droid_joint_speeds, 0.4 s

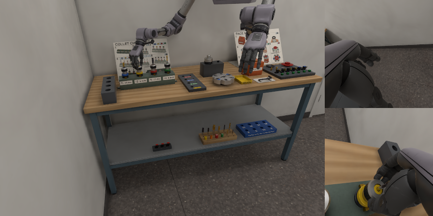R joints 1 33 93 36 -57 -4, 488 -451 965, -1 0 -100, 100 10 -1, 35, tips 14 23 124, 23 73 125, 5 73 125, -11 40 61, -27 38 56. L joints 20 -3 102 -3 -85 -1, 569 255 1086, 0 0 -100, -100 0 0, 96, tips 15 12 123, 26 -105 124, 5 -106 125, -16 -106 122, -40 -102 103. Torso joints 635. Base. Camera 1445 428 1357, -70 -51 -49, -57 82 -5

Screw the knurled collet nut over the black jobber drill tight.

[0.03, -0.39, 0.00, -1.22, -0.24, 1.42, 0.79, 0.000, 0.000, 0.000, 0.000, 0.000, 0.000, 0.000, 0.000, 0.000, 0.000, 0.003, -0.008, 0.000, 0.003, -0.007, 0.00, 0.00, 0.00, 0.00, 0.00, 0.00, 0.00, 0.000, 0.000, 0.000, 0.000, 0.000, 0.000, 0.000, 0.000, 0.000, 0.000, 0.000, 0.000, 0.000, 0.000, 0.000, 0.000, 0.000, 0.000, 0.000]
